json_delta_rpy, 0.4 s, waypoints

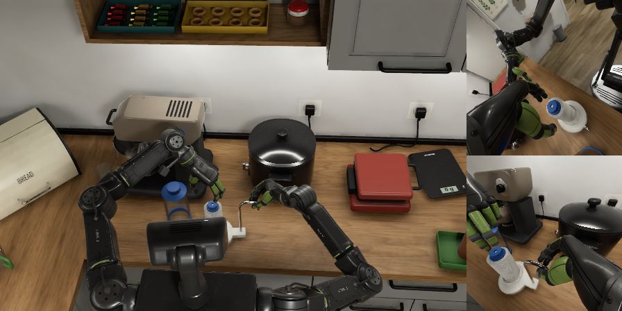R 520 -112 174, -9 64 -76, 99 14 1, 10, tips 15 34 125, 23 59 125, 7 59 125, -10 40 67, -21 39 60. L 510 44 221, 0 1 -100, 33 94 1, 58, tips 15 -10 124, 23 -83 126, 6 -83 126, -10 -40 66, -21 -39 60. Camera -603 -194 1637, 67 9 -74, 8 -100 -4

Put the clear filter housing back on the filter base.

{"right": {"position": {"x": 0.2, "y": 1.4, "z": -0.4}, "rotation": {"roll": -0.1, "pitch": -0.1, "yaw": 0.1}, "grip": 0.09, "thumb": {"thumb_x": -0.1, "thumb_y": 1.7, "thumb_z": -0.3}, "index": {"index_x": 0.1, "index_y": 0.2, "index_z": 0.1}, "middle": {"middle_x": 0.0, "middle_y": 0.1, "middle_z": 0.0}, "ring": {"ring_x": 0.0, "ring_y": 0.0, "ring_z": 0.1}, "little": {"little_x": 0.2, "little_y": 0.0, "little_z": 0.1}}, "left": {"position": {"x": 29.3, "y": 72.2, "z": 7.7}, "rotation": {"roll": 0.0, "pitch": 0.2, "yaw": 37.6}, "grip": 0.61, "thumb": {"thumb_x": -0.1, "thumb_y": -0.1, "thumb_z": 0.0}, "index": {"index_x": 0.0, "index_y": -0.2, "index_z": 0.0}, "middle": {"middle_x": 0.0, "middle_y": -0.1, "middle_z": 0.0}, "ring": {"ring_x": -0.1, "ring_y": 0.0, "ring_z": -0.2}, "little": {"little_x": 0.3, "little_y": -0.4, "little_z": -0.3}}}
